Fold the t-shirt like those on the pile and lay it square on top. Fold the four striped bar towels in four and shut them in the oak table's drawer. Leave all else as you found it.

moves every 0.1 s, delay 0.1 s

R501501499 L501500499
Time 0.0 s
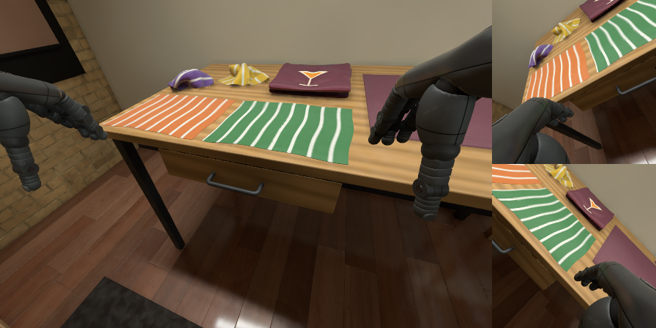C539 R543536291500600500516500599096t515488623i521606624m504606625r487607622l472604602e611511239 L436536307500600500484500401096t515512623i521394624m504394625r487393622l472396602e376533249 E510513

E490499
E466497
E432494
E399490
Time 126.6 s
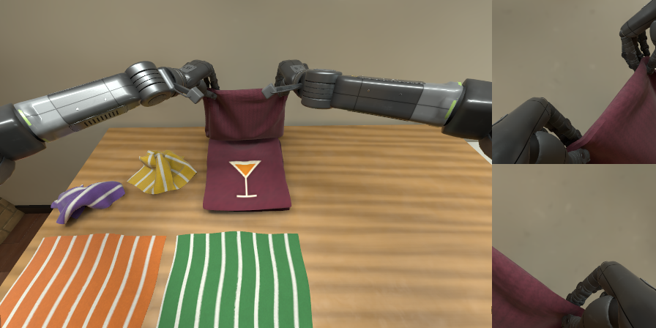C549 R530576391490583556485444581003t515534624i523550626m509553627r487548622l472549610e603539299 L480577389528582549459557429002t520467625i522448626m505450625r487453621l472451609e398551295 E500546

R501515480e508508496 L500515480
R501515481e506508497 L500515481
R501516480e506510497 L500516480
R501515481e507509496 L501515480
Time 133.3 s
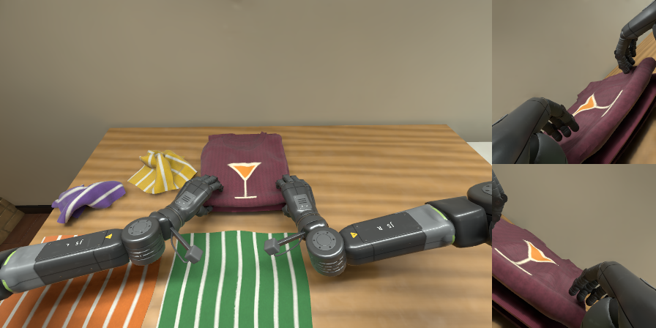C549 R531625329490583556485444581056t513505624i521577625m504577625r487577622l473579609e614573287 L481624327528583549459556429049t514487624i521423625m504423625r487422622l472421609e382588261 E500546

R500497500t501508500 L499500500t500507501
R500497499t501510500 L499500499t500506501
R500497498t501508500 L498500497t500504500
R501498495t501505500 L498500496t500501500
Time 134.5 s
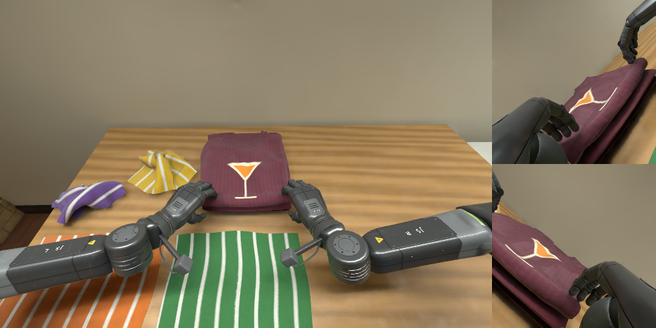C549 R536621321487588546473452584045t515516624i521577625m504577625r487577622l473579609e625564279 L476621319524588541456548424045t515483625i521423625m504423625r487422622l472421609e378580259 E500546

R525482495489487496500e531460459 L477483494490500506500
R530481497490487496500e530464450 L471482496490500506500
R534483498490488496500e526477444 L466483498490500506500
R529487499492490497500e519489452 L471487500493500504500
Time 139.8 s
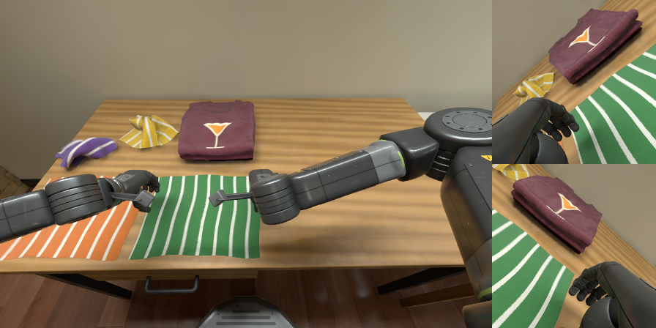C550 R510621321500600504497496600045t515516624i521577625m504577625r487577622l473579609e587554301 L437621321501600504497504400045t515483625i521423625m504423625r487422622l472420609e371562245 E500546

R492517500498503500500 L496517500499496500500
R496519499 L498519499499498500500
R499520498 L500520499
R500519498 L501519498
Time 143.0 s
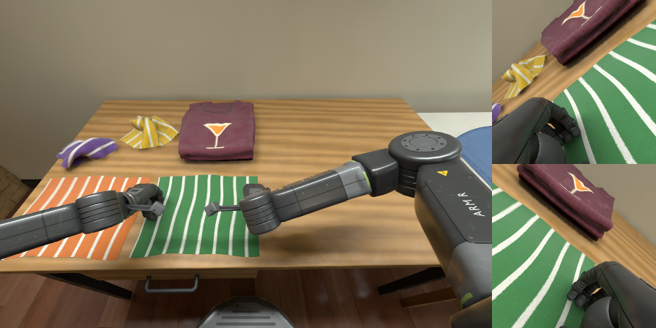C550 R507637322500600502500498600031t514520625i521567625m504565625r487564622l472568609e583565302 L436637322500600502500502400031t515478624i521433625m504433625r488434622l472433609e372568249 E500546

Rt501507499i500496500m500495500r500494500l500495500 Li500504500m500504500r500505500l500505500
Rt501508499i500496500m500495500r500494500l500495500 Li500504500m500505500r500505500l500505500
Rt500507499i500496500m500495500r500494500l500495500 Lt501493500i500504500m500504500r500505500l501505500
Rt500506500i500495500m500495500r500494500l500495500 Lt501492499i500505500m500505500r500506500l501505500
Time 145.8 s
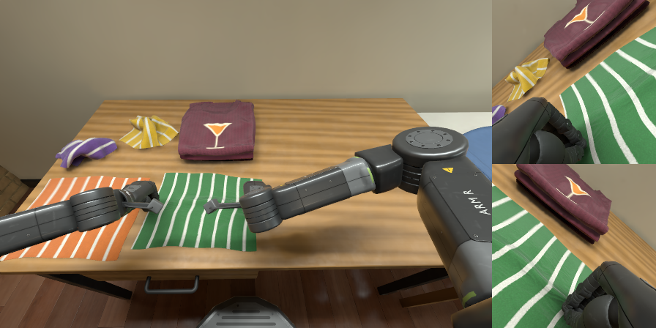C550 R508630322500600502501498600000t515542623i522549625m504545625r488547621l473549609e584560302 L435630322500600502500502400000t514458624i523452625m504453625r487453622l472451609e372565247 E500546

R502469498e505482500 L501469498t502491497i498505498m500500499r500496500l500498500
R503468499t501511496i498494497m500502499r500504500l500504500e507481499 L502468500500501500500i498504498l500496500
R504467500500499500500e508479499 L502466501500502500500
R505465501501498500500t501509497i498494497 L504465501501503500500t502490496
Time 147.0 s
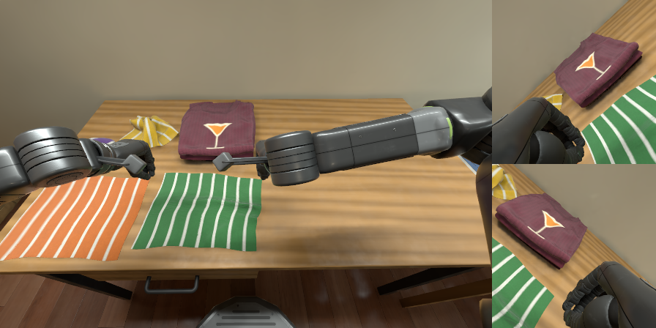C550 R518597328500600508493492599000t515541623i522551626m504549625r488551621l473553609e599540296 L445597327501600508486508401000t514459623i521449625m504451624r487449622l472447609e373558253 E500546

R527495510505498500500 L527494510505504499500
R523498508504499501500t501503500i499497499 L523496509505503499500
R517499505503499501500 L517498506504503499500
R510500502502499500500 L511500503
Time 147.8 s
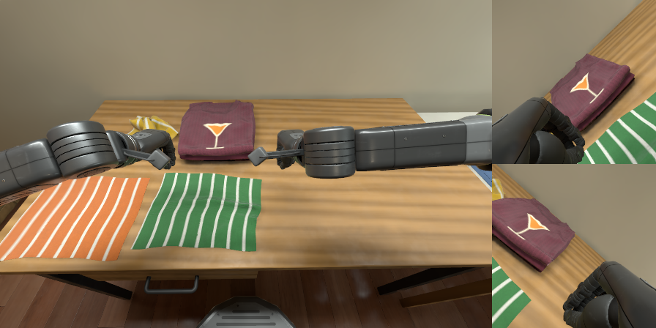C550 R528595332499599515490485598000t515541624i521551626m504550625r488551621l473553609e610541289 L455595332503599515480515403000t514459623i521449625m504451624r487449622l472447609e377561262 E500546

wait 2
R499501498t500502499i500497499 L501501498
L501502498i500503500
Lt501497500
R500501498
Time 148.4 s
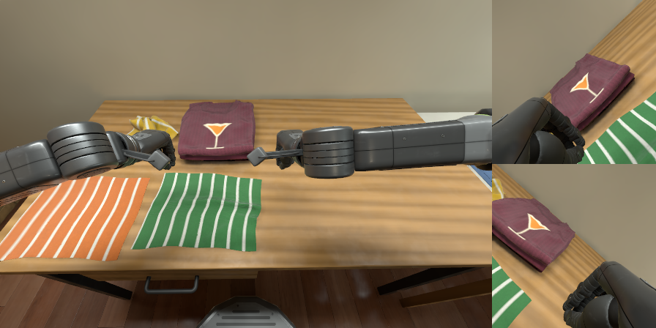C550 R527595332499599515490485598000t514541624i521551626m504550625r488551621l473553609e610541289 L455596332503599515480515403000t514459623i521449626m504451624r487449622l472447609e377561262 E500546

Rt501502499
hold
R499501497t501500500i500500499m500501501r499502501l499501500 L500501498t501499499i500501499m500498501r500498500l500499500
R496503496499501500500t500485503i501516503m499518504r498518505l496516503 L497502497499499501500t500515503i501485503m499482505r499487503l497485503
R492505494498502500500t500464503i502537503m499539504r499541504l496532501e488501509 L494504496498498501500t500539503i501460503m498461505r499464504l497463500
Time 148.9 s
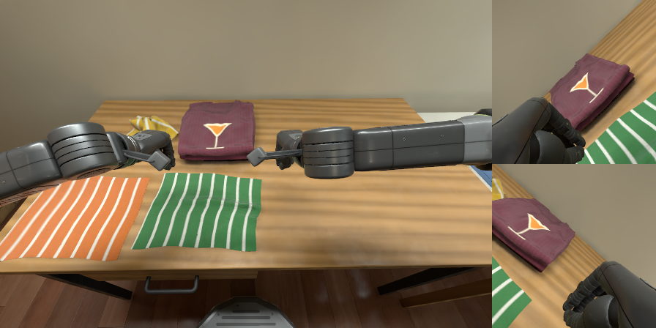C550 R527596332499599515491485598000t515538624i521553626m504553626r487555623l471557610e609541289 L454596332503599514481515403000t514462625i521449626m504447626r487446623l471444610e377561262 E500546

R487507493497503500500t500450499i500550499m500548500r500545501l499545494 L491506495498497501500t501550499i501447500m500452501r500452500l499455494
R484508492497503500500r502533498l503535491 L489509495497497500500t501539496i499459497r501461498l502469493
R483509491497503500500i499522495m501518497 L488510495497497500500i499478495m502482497l503486494
R485510491497503500500m500510498r501510497l502508496 L488509495497497500500m501490497r501490497l502492496
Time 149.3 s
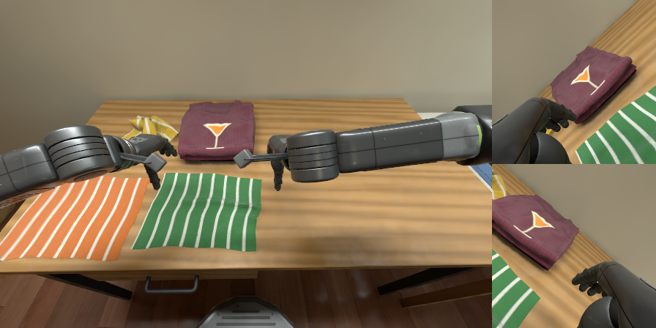C550 R521599329499599511495489599096t515490624i521602625m504600627r488600624l471601604e602541294 L450599330502599510484511402096t515510624i522398625m504400627r487398624l471401605e375561259 E500546

R486510491497504500500 L490509494497497501500
R487511492497504500500m500504499 L491510495497497501500
R487511492498503500500 L491511495
R487511492498502500500 L491511495498498500500
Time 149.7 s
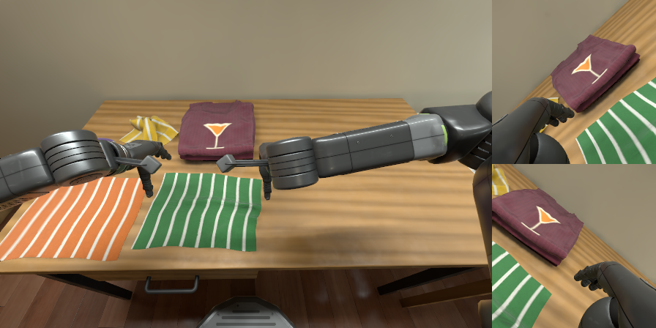C550 R516602327500600507500493600096t515488623i522606624m504606626r488606622l472605602e595544298 L446603329501600507488507401096t515512623i521396625m504394625r488393621l472396602e374561256 E500546

R488511493498502500500 L492511495498498500500
R489512493497502500500 L492512496498497501500
R491513494498503500500e487507506 L493512497498498501500
R492513494498502500500 L494512497498498500500e504503508
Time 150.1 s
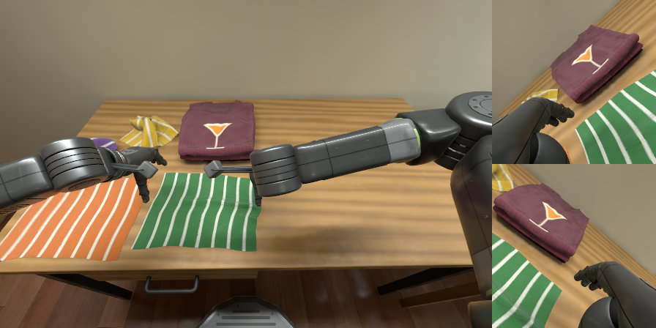C550 R511607325500600504503496600096t515488623i522606624m504606626r488606622l472605602e589546301 L442607328500600504491504400096t515512623i521396625m504394625r488393621l472396602e373561253 E500546

R492512494498502500500 L495512496498498500500
R493511494 L495511496
R495514494499502500500 L496513496499499500500
R496514496 L497513497499499500500
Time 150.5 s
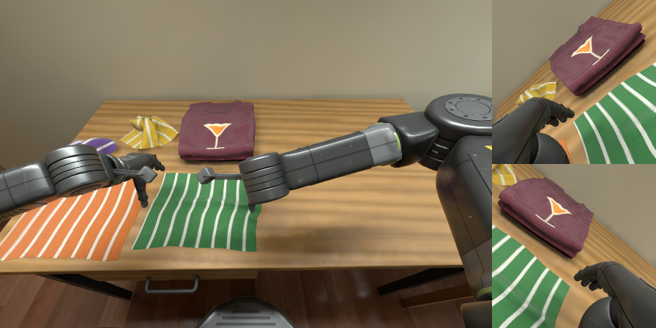C550 R508612323500600502505498600096t515488623i522606624m504606626r488606622l472605602e585549302 L440612327500600502493502400096t515512623i521396625m504394625r488393621l472396602e372561251 E500546

R496514497499501500500 L498513498
R497513497 L499513498
R498513497 L499513498
R500514497 L500514498
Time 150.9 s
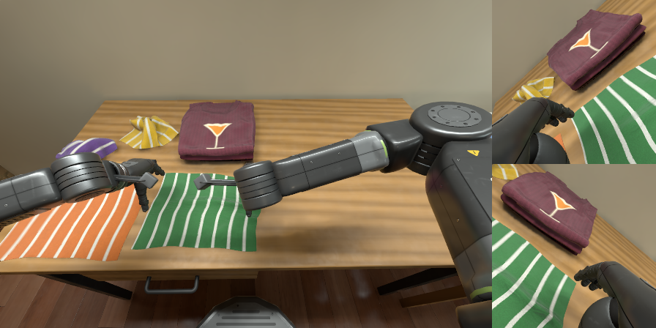C550 R507617323500600501506499600096t515488623i522606624m504606626r488606622l472605602e583552303 L439617327500600501493501400096t515512623i521396625m504394625r488393621l472396602e372562251 E500546

R501515497 L501515498
R501515498 L501515498
R500515498 L501515498
R500516498 L501516498
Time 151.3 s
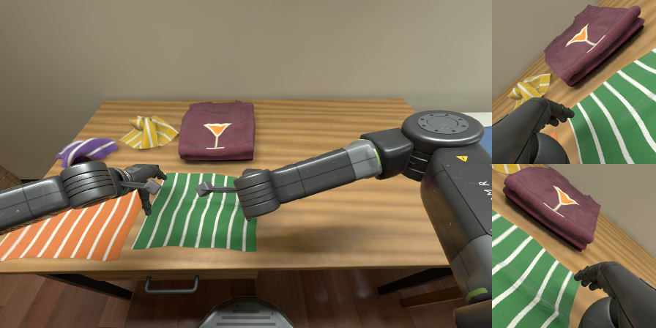C550 R507623323500600501506499600096t515488623i522606624m504606626r488606622l472605602e582556303 L439623326500600501493501400096t515512623i521396625m504394625r488393621l472396602e373564251 E500546

R500517498 L501516499
R501517498 L501516499
R501515498e499507500 L500515498
R501513498 L501514498
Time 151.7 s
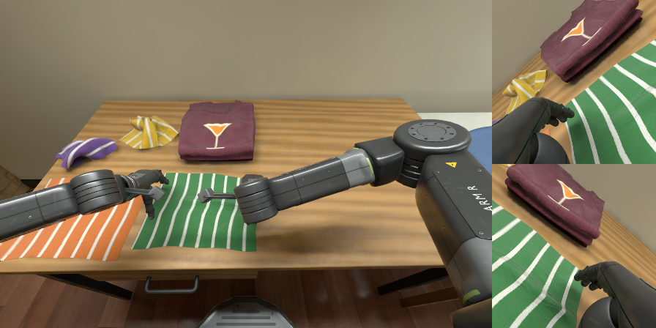C550 R507629322500600501506499600096t515488623i522606624m504606626r488606622l472605602e582560302 L439629327500600501494501400096t515512623i521396625m504394625r488393621l472396602e373567251 E500546

R500510498 L501511498
R500507498 L501507499
hold
L501501498499499500500
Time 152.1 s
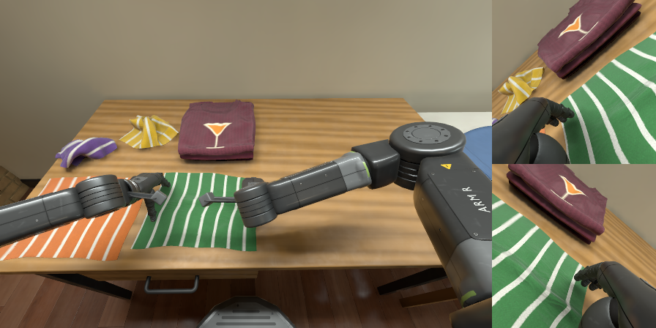C550 R507631322500600501506499600096t515488623i522606624m504606626r488606622l472605602e581561302 L439632327500600501493501400096t515512623i521396625m504394625r488393621l472396602e374568251 E500546

hold
hold
hold
R501507499 L500507498501500501500
R501513499499500500500 L499513498
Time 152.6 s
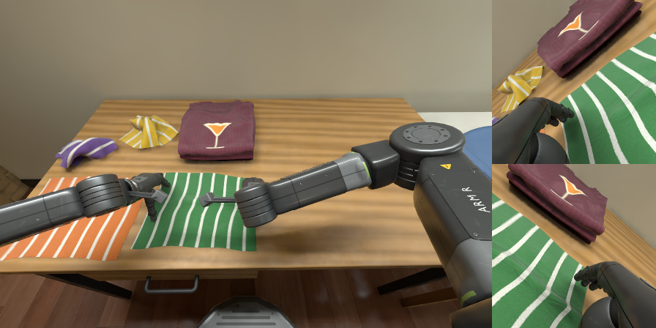C550 R507631322500600501506499600096t515488623i522606624m504606626r488606622l472605602e581561302 L439631326500600500494500400096t515512623i521396625m504394625r488393621l472396602e374568251 E500546

R501516499 L500515498
R501513498 L500512499
R501509498 L501509499
R501506498 L501507498
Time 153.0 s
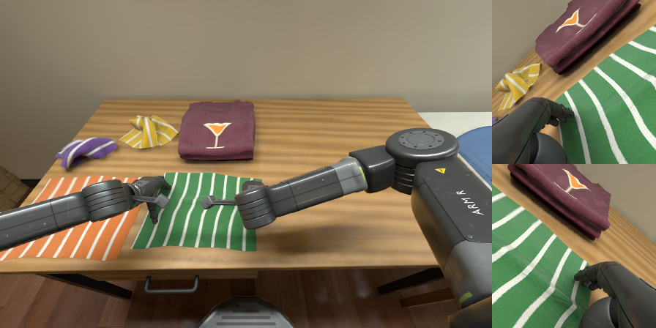C550 R507637323500600500506500600096t515488623i522606624m504606626r488606622l472605602e581565302 L438637326500600501494501400096t515512623i521396625m504394625r488393621l472396602e374570252 E500546

R501504498
hold
hold
hold
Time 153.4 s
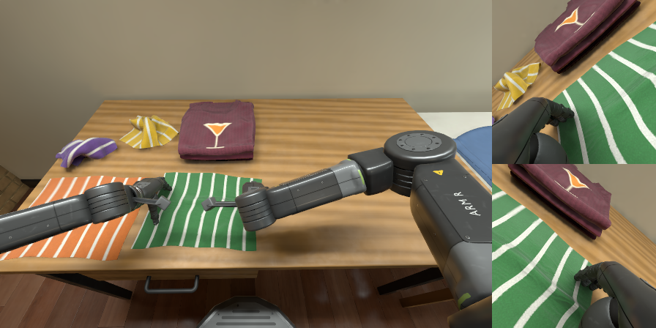C550 R507637323500600501506499600096t515488623i522606624m504606625r488606622l472605602e581565302 L438637327500600502494502400096t515512623i521396625m504393625r488393621l472396602e374570252 E500546

Rt500508501i499491501m500496500r500496500l500497502 Lt500496501i500504500m500505500r500505500l500503502
Rt500514501i499486501m500490500r500490500l501493504 Lt500490501i500510500m500511500r500510500l500507504
Rt500515501i500485501m500488500r500489500l501492504 Lt500487501i500511500m500513500r500512500l501508504
Rt500513500i500487500m500487500r500489500l501491504 Lt500485501m500513501r500512500l501509504
Rt500513500i500489500m500487500r500489500l500491504 L500503498t500486501i500509500m500513501r500512500l501509504
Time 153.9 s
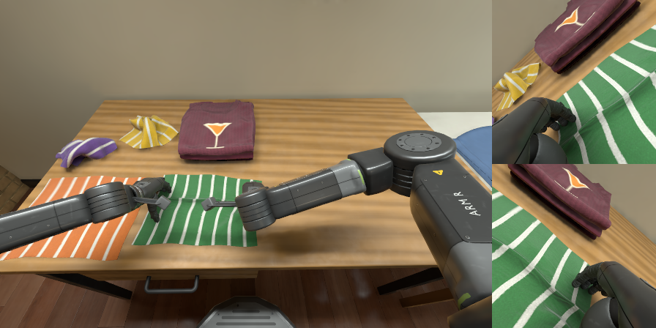C550 R507637323500600501506499600076t515502624i521589625m504596625r488595622l473596606e581565302 L439637327500600501494501400081t515502624i521408625m504404625r488406621l472404607e374570252 E500546

Rt500507500i500495500m500487501r500489500 Lt500487500i500511500m500513500r500511500l500508503
Rt501506500m500499500l500492502 Lt500494500i500505500m500511500r500505500l500508501
Rt501513500i500495500m500498501r500494500l500493501 Lt500495500i500504500m500505500r500504500l500504500
Rt501521498i500490499m500498500 Lt501495500i500502500m500503500l500502499
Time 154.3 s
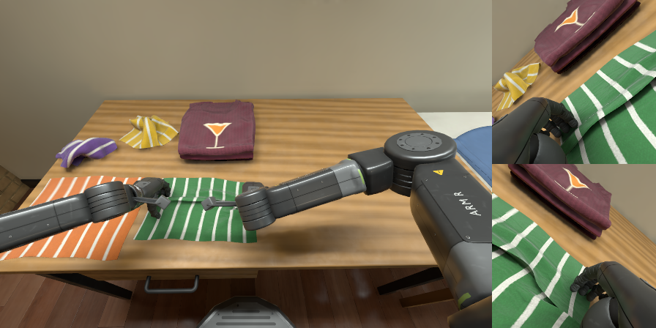C550 R507637323500600500506500600061t515509624i521583625m504588625r488584622l473586610e581565302 L438637327500600501494501400063t515494624i521416625m504416625r488416621l473415610e374570252 E500546

Rt502524497i500488499m500495500l500498499 Lt501493500i500504500m500501500r500505500l500504500
Rt501518497i500490499m500493500r500496500l500496499 Lt501484500i500508500m500504500r500505500l500505500
Rt500506499m500492500r500493500l500493500 Lt502476498i499512499m500506500r500505500l500505500
Rt499498501r500492500l500492500 Lt501480498m500506500r500504500l500504500
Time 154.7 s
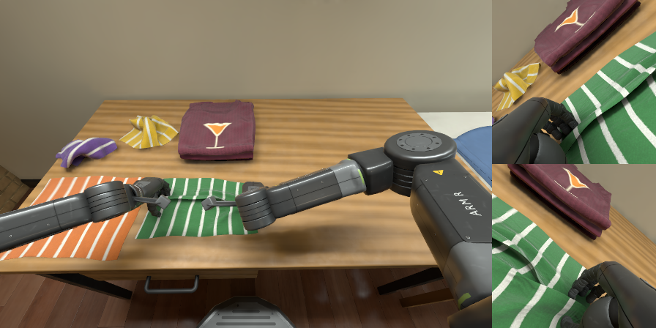C550 R507637323500600501506499600029t516532622i521570624m504583625r488579622l472580609e581565302 L438637327500600501494501400047t515483624i521423625m504420625r488421621l473420609e374570252 E500546

Rt499495502r499493500l500493500 Lt501488498i500508499m500507499r500507500l500506500
Rt499495502i500501501m500497501r499495500 Lt500499500i500505500m500507500r500509500l500509500
Rt500496501l500497500 Lt500503501r500508500l500508500
Rr500497500 Lt500504501r500506500l500506500
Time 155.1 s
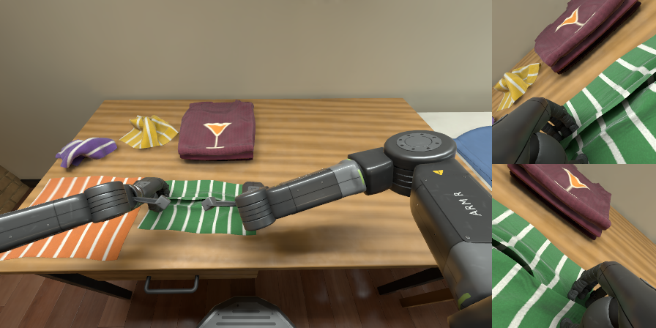C550 R507637323500600501506499600032t515528623i521570625m504580625r487571622l472573609e581565302 L438637327500600502494502400029t516473623i521429625m504427625r488430622l473428609e374570252 E500546

Rm500497500l500498500 Lm500502500l500504500
Rt500498501 Lt500503501r500503500
Rt500498501m500498500
Ll500501500
Rm500499500r500499500l500499500 Lm500501500r499501500l500501500
hold
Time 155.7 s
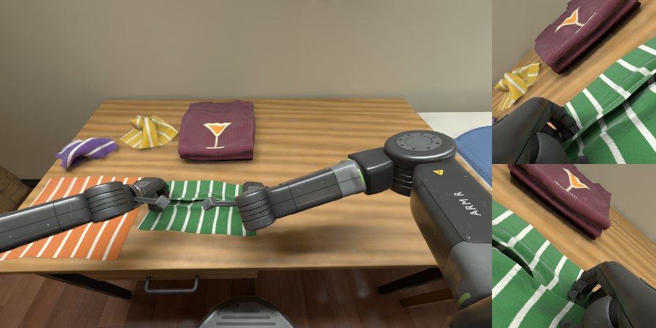C550 R507637323500600500506500600032t515527624i521570625m504578625r487569622l472571609e581565302 L438637327500600501494501400030t515475624i521430625m504430625r487435621l473433609e374570252 E500546

Lt499503500l500501500
Lr500501500
Lm500501501
Lt500502501
Lt500502501
hold
Ll500501500
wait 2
Rt500501500i500498500m500498500 Lt500498500i500502500m500502500r500501500
Rt500508498i500494499m500496500 Lt501491498i500506499m500504499
Rt501515496i500490498m500494499 Lt501483496i500510498m500506499
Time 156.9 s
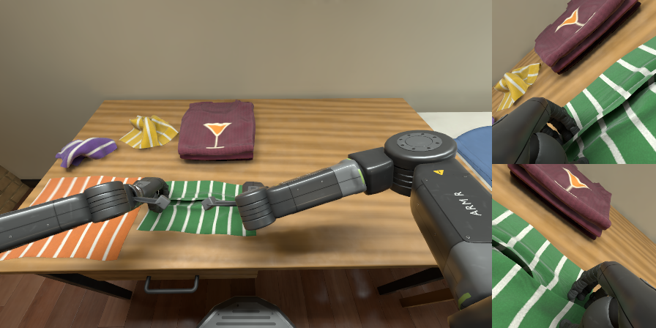C550 R507637323500600500506500600029t515528624i521568625m504577625r487568622l472571609e581565302 L438637327500600501494501400027t515474624i521433625m504431625r487437621l472434609e374570252 E500546

R501503497t502518495i500490498m500493499r500499500l500499500 Lt502481494i500511497m500506498r500501500l500501500
Rt501514496i500492498m500494499r500498500l500498500 Lt501486496i500508498m500505499r500502500l500502500
Ri500495499m500495500r500497500l500496500 L501502497t501491497i500506499m500505499r500503500l500503500
Rt500506498i500495499m500495500r500496500l500496500 Ll500503500
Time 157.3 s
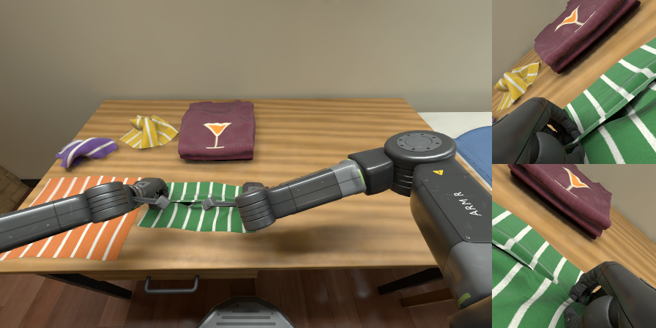C550 R507637323500600500506500600007t517543620i521560623m504570624r487567622l472569609e581565302 L438637327500600501494501400007t517460620i521440623m504437623r487438622l472436609e374570252 E500546

Rt500506498i500494499m500496500r500496500l500496500 Lt500492498i500507499m500504500r500503500l500503500
Rt500507498i500493499 Lt500492498i500508498m500503500r500503500l500503500
Ri499493498m500496499r500497500l500497500 Lm500503500r500503500
Rt500508497i499492497 Lt501491497i499509497m500504499r500504500l500503500
